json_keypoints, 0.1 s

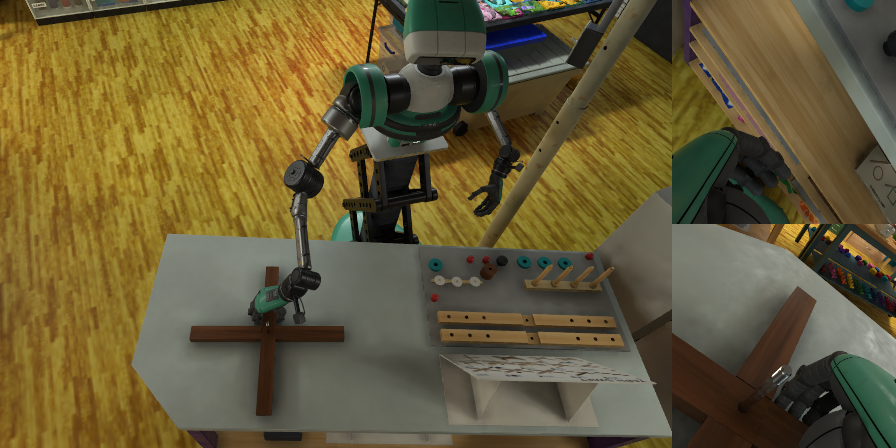R 485 -607 865, 6 -2 -100, -23 -97 0, 42, tips 15 17 125, 21 74 126, 4 74 125, -12 74 122, -27 74 109. L 238 215 860, 12 -90 -41, -58 -40 71, 56, tips 15 -11 124, 21 -82 125, 4 -83 125, -12 -82 121, -28 -85 109. Base. Camera 1022 -663 2077, -55 23 -80, 29 95 8
{"right": {"points": [478.2, -605.5, 984.7, 492.3, -577.3, 864.9, 478.4, -637.4, 865.0], "thumb": [14.8, 17.4, 124.6], "index": [21.0, 74.2, 125.7], "middle": [3.8, 74.0, 125.4], "ring": [-12.2, 74.2, 121.9], "little": [-27.2, 73.7, 109.4]}, "left": {"points": [223.8, 323.7, 909.3, 215.9, 200.0, 887.3, 260.5, 230.2, 833.4], "thumb": [15.4, -11.3, 124.2], "index": [20.8, -82.4, 125.0], "middle": [4.4, -82.7, 125.0], "ring": [-12.3, -82.4, 121.3], "little": [-27.6, -85.1, 109.3]}, "base": [0.0, 0.0, 0.000]}

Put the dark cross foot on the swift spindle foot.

{"right": {"points": [478.3, -605.6, 1000.4, 494.2, -569.6, 880.6, 476.7, -645.1, 880.6], "thumb": [14.8, 10.4, 124.6], "index": [21.1, 81.2, 125.7], "middle": [3.8, 83.7, 124.6], "ring": [-12.2, 82.2, 121.9], "little": [-27.2, 83.1, 109.3]}, "left": {"points": [223.9, 323.9, 909.5, 216.1, 200.2, 887.2, 260.5, 230.4, 833.6], "thumb": [15.4, -11.6, 124.2], "index": [20.9, -82.9, 124.9], "middle": [4.4, -82.5, 124.9]}}
